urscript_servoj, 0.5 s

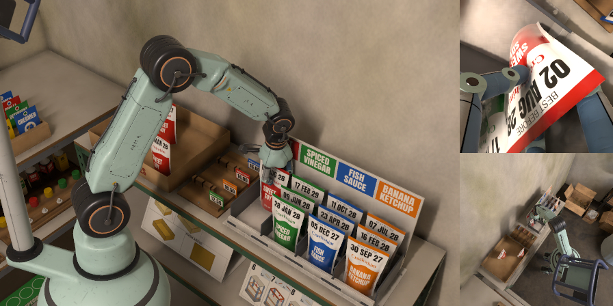R joints 45 23 106 19 43 -42, 361 -325 129, 15 4 -99, 95 -29 13, 11, tips 0 -17 146, 8 5 147, -12 5 146. Torso joints 284. Base. Camera -719 -572 1146, 72 26 -64, 33 -94 -1
servoj([0.7889, 0.3985, 1.8561, 0.3288, 0.7457, -0.7301])
rq_move(236)
set_thumb([0.000, -0.017, 0.146])
set_index([0.008, 0.005, 0.147])
set_middle([-0.012, 0.005, 0.146])
set_torso([0.284])
set_base([0.000, 0.000, 0.0000])

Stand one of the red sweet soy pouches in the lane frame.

servoj([0.7876, 0.4077, 1.8590, 0.3314, 0.7354, -0.7330])
rq_move(255)
set_thumb([0.000, -0.012, 0.144])
set_index([-0.001, -0.001, 0.142])
set_middle([-0.006, 0.003, 0.143])
